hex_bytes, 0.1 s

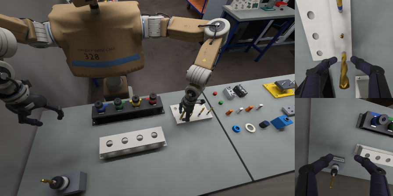R -354 447 221, 0 100 0, 92 0 39, 50, tips 0 -34 146, 0 33 147. L 214 660 364, 0 100 0, 17 0 -99, 31, tips 0 24 146, 0 -24 147. Base. Camera 738, 2 81 59, 100 -2 0

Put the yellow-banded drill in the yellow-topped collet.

8008008008008008009A08008008008008008007FD803823800800800C0D800800800800800800800800800
